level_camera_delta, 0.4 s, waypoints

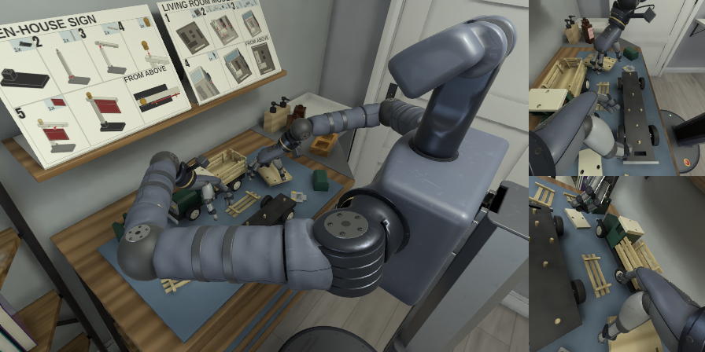R 42 719 879, 1 100 -1, -100 1 1, 96, tips 15 -12 123, 24 106 124, 7 107 125, -10 40 66, -22 39 59. L -94 667 662, 44 83 -35, -38 -18 -91, 69, tips 15 -5 124, 24 -89 126, 6 -89 126, -10 -40 66, -22 -39 60. Base. Camera 820, 3 63 78, 100 -5 0

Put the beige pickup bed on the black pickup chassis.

R519521627501443501500t500500501i500500500m500500500r500500500l500500500 L500500500500500500499t500501500i500500500m500499500r500499500l501500500 B500500500
